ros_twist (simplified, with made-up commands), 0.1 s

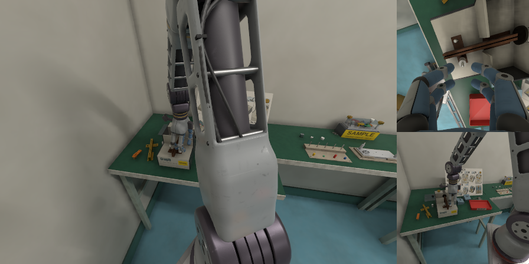R 656 -233 927, 0 0 -100, 27 -96 0, 31, tips 18 -23 147, 18 24 147, -18 24 146, -18 -24 146. Base. Head -50 37. Camera 270 123 1388, 51 -62 -60, -77 -64 0

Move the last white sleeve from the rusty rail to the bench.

twist: {linear: {x: 0.001, y: -0.006, z: -0.069}, angular: {x: 0.00, y: 0.00, z: 0.00}}
gripper: {position: 0.011}
thumb: {thumb_x: 0.000, thumb_y: 0.038, thumb_z: 0.000}
index: {index_x: 0.000, index_y: -0.032, index_z: 0.000}
middle: {middle_x: 0.000, middle_y: -0.031, middle_z: 0.000}
ring: {ring_x: 0.000, ring_y: 0.039, ring_z: 0.000}
cmd_vel: {linear: {x: 0.000, y: 0.000}, angular: {z: 0.00}}
head: {pan: 0.00, tilt: 0.00}
